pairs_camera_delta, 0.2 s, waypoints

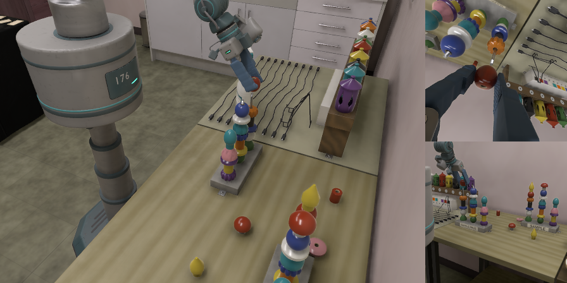R 130 -182 959, 53 77 35, 36 -58 74, 40. Base. Camera 731, 0 -78 -62

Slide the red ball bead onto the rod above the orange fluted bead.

position x=-1 y=+11 z=+12 rotation rx=-0.1 ry=+0.0 rz=+0.0 grip=-10 | base forward=+0 left=-1 turn_left=+0.0
